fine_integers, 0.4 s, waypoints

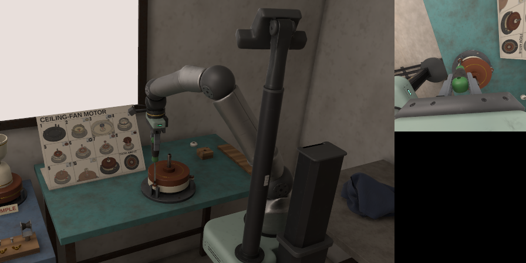R 467 236 1040, 0 -1 -100, 99 -13 0, 32. Camera -845 798 1748, 79 -45 -41, -47 -88 6
46744,23586,103950,23601,20656,-93,3187

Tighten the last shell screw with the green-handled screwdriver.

46867,23521,103645,30615,7227,-17,0
